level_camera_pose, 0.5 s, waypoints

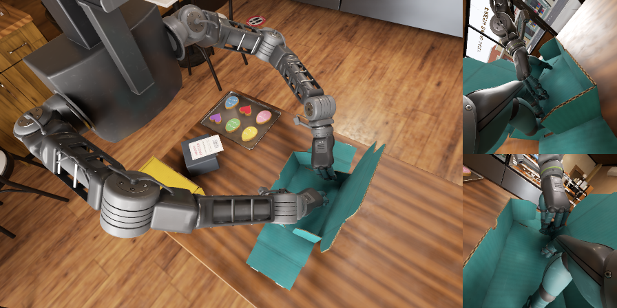R 117 823 333, 2 100 0, 81 -2 58, 96, tips 15 -13 123, 21 106 124, 4 107 125, -13 107 122. L 197 798 435, 31 92 -23, 30 13 94, 0, tips 14 -38 123, 21 -49 125, 3 -50 125, -13 -51 122. Base. Camera 839, -12 82 56, 99 14 0
R529706333502600500581498558096t500500500i500500500m500500500r500500500 L549699359531592477530513594000t500500500i500500500m500500500r500500500 B500500500

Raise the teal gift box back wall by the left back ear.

R528710333496600498582504557096m496497503r500499499 L549701354535593490494513599000t509464480i498520490m502511495r502509495
